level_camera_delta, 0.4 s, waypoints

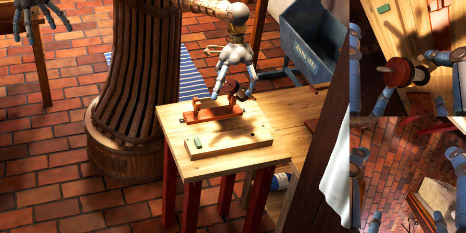R -473 983 1562, 26 92 -30, -13 -28 -95, 195, tips 0 -110 179, 109 0 179, 0 109 179, -109 0 179. L 274 1099 1404, 7 96 -27, -70 24 67, 97, tips 0 58 178, 126 0 173, 0 -58 178, -116 0 177. Camera 1312, 3 67 74, 100 -4 0

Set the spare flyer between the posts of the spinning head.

R500500500 L455520531534523470485t500473492i500500500m500539487r500500500
